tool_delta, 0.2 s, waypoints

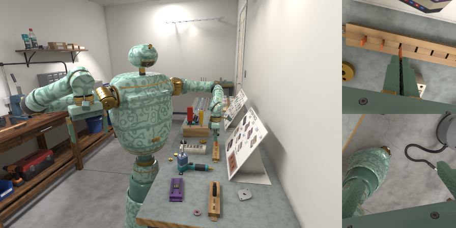R -319 288 708, 0 100 0, -78 0 -63, 110. L 257 534 1159, 0 100 -1, -23 -1 -97, 2. Base. Camera 613, -1 29 96, 100 4 0

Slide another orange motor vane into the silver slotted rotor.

R500500500 L500500487500500502498 B500500500
